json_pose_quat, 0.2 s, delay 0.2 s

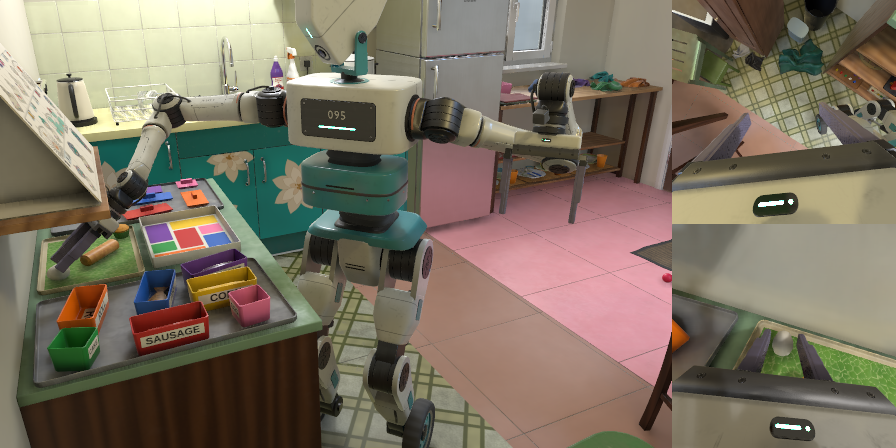R 561 -575 50, 68 -40 -61, -50 -86 0, 49. L 225 499 220, 26 0 -97, 0 -100 0, 128. Base. Camera 1418 600 675, -83 -40 -39, -42 91 -2
{"right": {"position": [0.561, -0.575, 0.050], "rotation": [0.114, 0.867, -0.234, 0.424], "gripper": 0.049}, "left": {"position": [0.225, 0.499, 0.220], "rotation": [0.000, 0.991, 0.001, 0.131], "gripper": 0.128}, "base": [0.000, 0.000, 0.000]}

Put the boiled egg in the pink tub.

{"right": {"gripper": 0.042}}
